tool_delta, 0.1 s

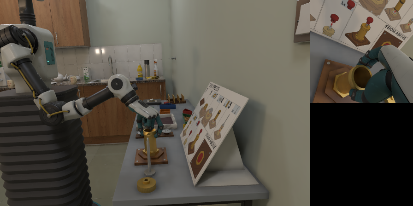R -35 282 762, 0 100 1, 96 0 -29, 41, tips 16 18 124, 24 73 125, 7 73 125, -10 43 56, -22 42 51. Base. Camera 383, -1 21 98, 100 5 0

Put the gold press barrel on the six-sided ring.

R499501499500499555486t500517497i498492499m500492498r500500500l501499501 B500500500
